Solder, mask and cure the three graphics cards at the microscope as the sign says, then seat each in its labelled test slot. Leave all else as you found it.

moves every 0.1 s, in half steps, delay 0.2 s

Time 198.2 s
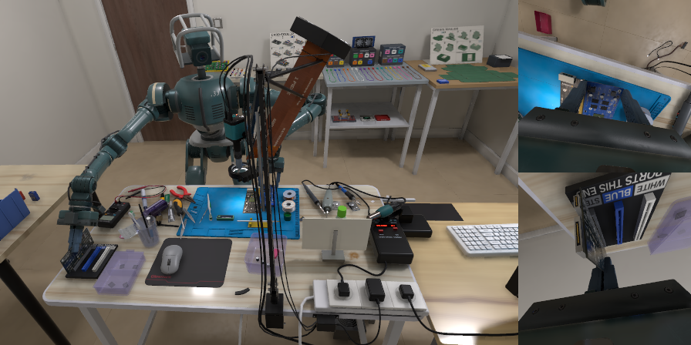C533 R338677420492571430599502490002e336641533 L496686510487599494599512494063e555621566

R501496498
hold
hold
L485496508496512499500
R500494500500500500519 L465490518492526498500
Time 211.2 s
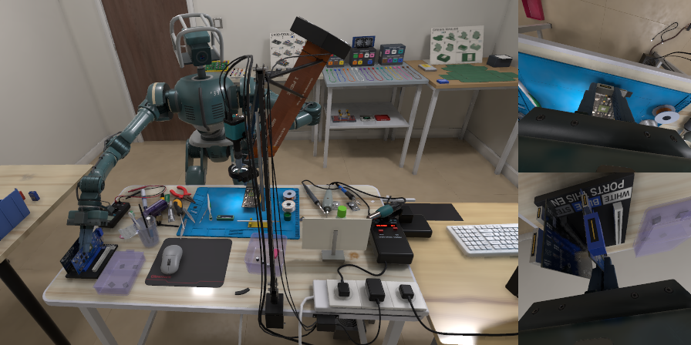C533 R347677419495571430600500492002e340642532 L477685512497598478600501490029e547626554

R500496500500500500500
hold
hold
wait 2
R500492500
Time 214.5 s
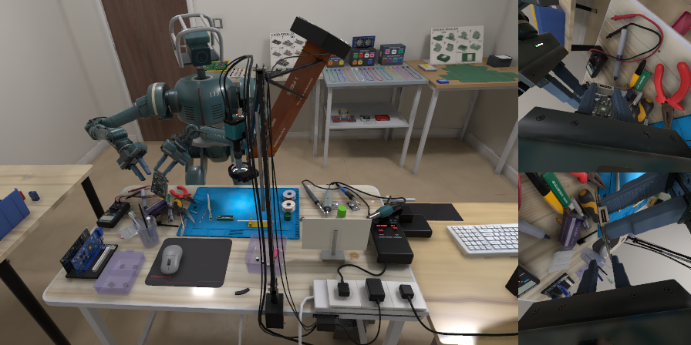C533 R383655492560554441574435517026e299640579 L386659507431561463562578513029e498641527

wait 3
R500502500 L501500503
R500504500 L503498505
R501504498
hold
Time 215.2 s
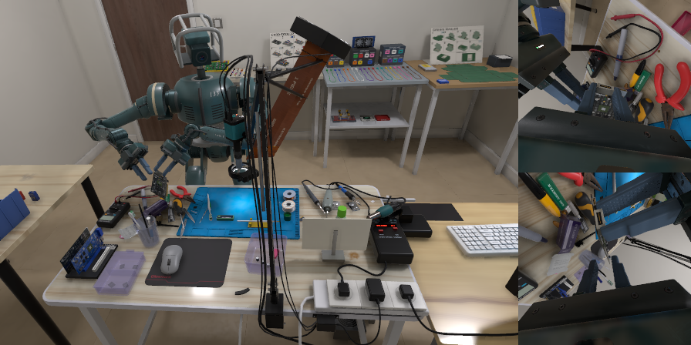C533 R383655492561554441574435517026e299640579 L387659507431562463562577513029e498641527

hold
L499500502
R500500500500500500496
R505504497
R513510494 L500500500
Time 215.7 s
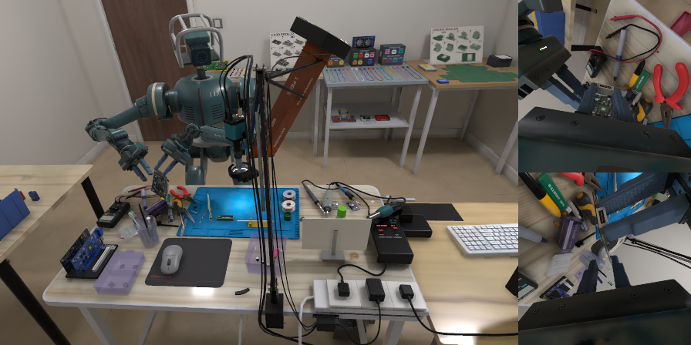C533 R383655492561554441574435517025e299640578 L387659508431562463562577513029e498641527

R523516486
R531520483
R531520481498502499500
R527520481
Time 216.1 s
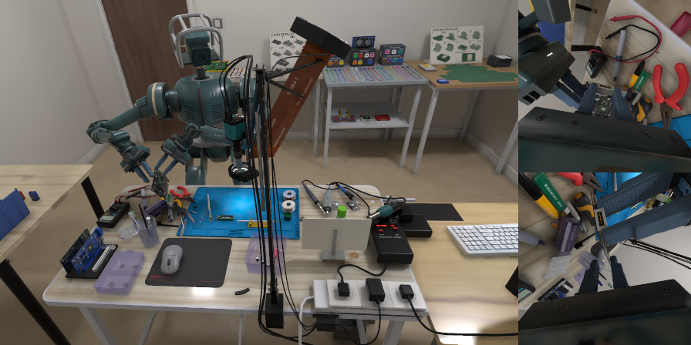C533 R387658490561554441574435517022e302645574 L387659508431562463562577513029e498641527

R519516485
R512510489
R506504495
hold
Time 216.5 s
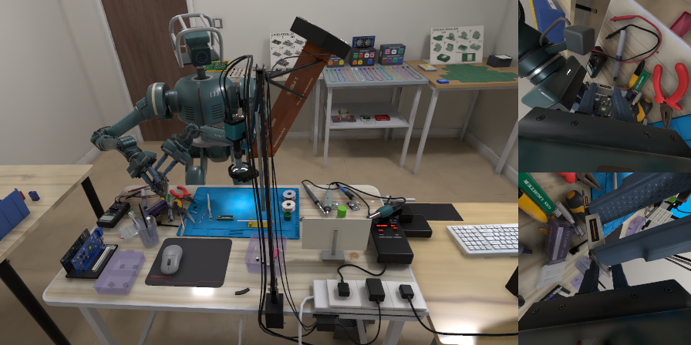C533 R392662486560553440574435517022e306650570 L387659508431562463562577513029e498641527

R500500500500500500478
hold
hold
hold
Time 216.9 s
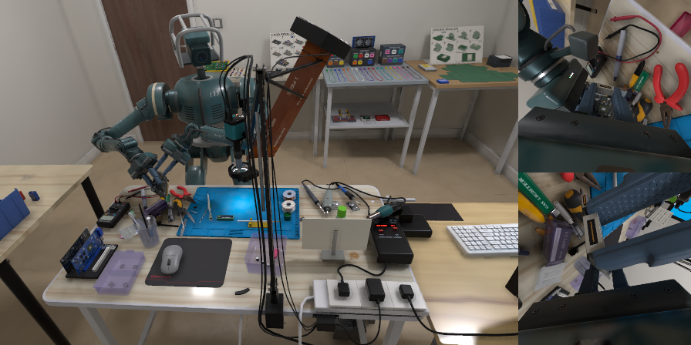C533 R392662486560553440574435517014e306651570 L387659508431562463562577513029e498641527

hold
hold
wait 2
L500500500500500500513
hold
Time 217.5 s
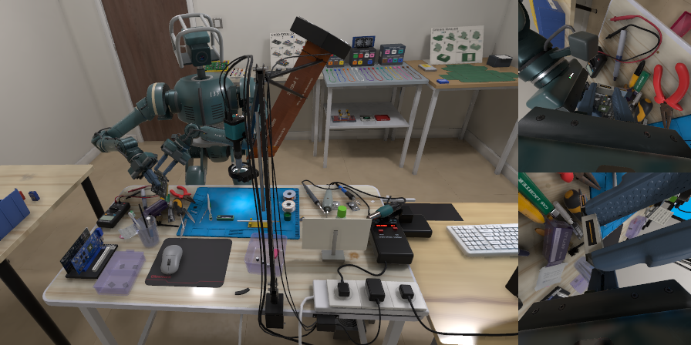C533 R392662486560553440574435516002e306651569 L387659508431561463562578513029e498641527

hold
hold
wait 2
L506496502
L515488507e515488499
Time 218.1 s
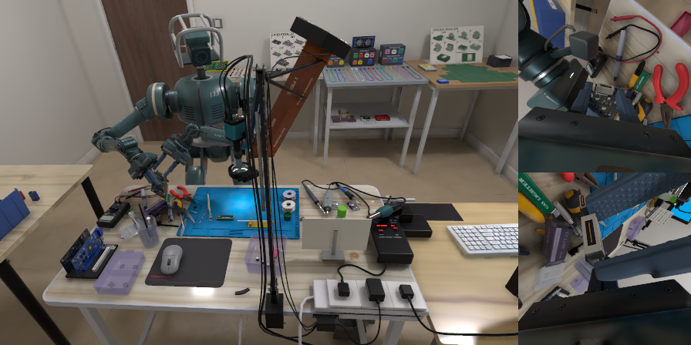C533 R392662486560553440574435517002e306651570 L387659508431561463562578513042e498642527

R494500498499500504500 L529476515
R484500497495500515500 L549466524501502496500
R469502492490500530500 L569470533502504488482
R450504486482500549500 L587486536504508474500
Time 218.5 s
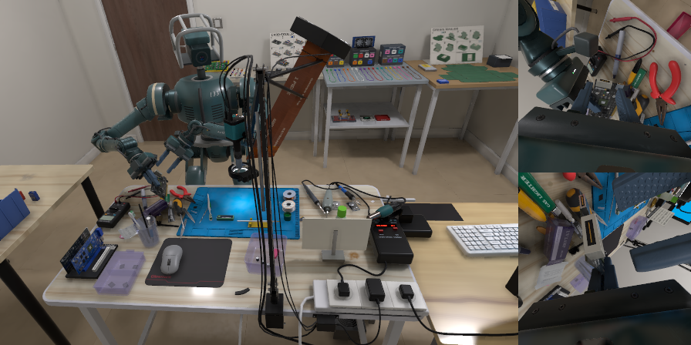C533 R391663486557555440577439518002e306650569 L393654511431562463563577512042e504638527

R434506483476498562500 L603504539506514460500e558442510
R426506483476500570500 L615518541508518450500e556442514
R424504474479504567500 L623526541507520446500e549448518
R432504457486510552500 L625528542508520442500e547454517
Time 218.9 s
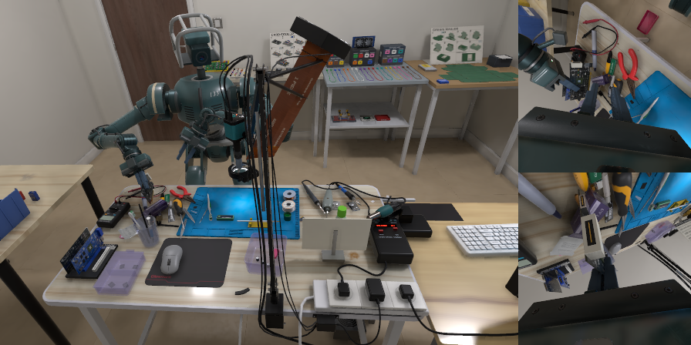C533 R377664482531564430595482525002e304645569 L415654520448580471582557508024e517627530

R439506434494520532500 L624526539508520442500e541460517
R448506408503530509500 L620524538509520446500e534466519
R458510394511536493500 L605520533509516452500
R466510390511536487500 L577514522505512464500
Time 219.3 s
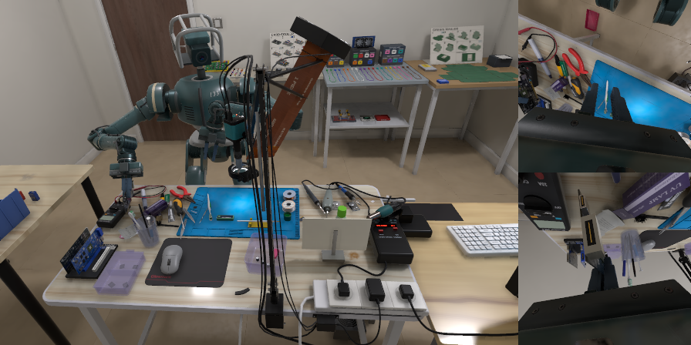C533 R363665467504565424599508512002e309647561 L442660528481596481598518496024e526619534

R475514395508528488500 L544510514503508478500
R485514403505518491500 L519504506
R491512409
R492512412499502497500 L500500500501500498500
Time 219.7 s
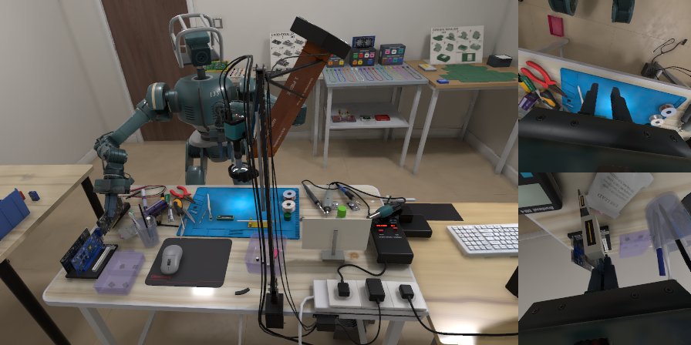C533 R358668444493571430600501492002e323648545 L453662532497599483600501490024e529617536

R495512417
R496512421
R498510432
R498508453
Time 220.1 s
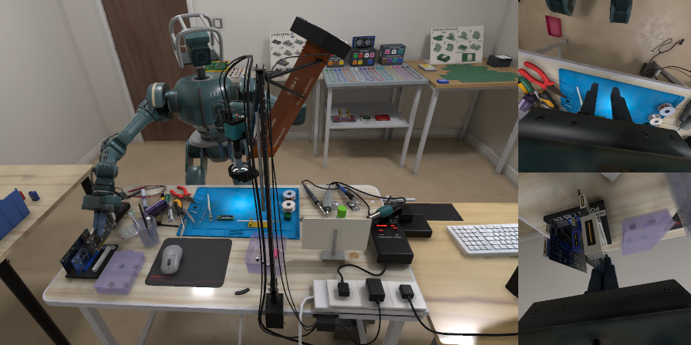C533 R356670425493571430600500491002e336645535 L453662532498599484600500490024e529617536

R500504473
R502500488501500498500
hold
hold
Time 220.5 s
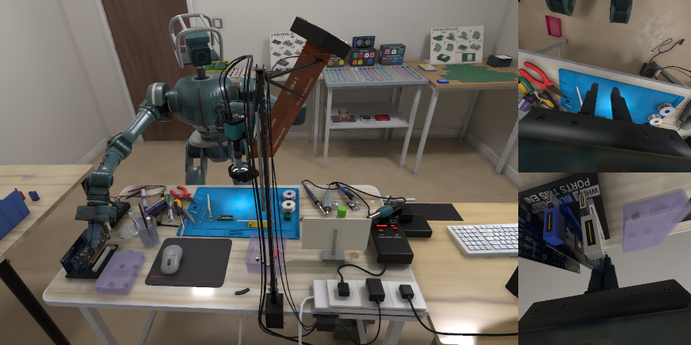C533 R356671418493571429600500491002e343641530 L453662532498599484600500490024e529617536

hold
R500512500501502498500
R501520498503502497500
R501518498
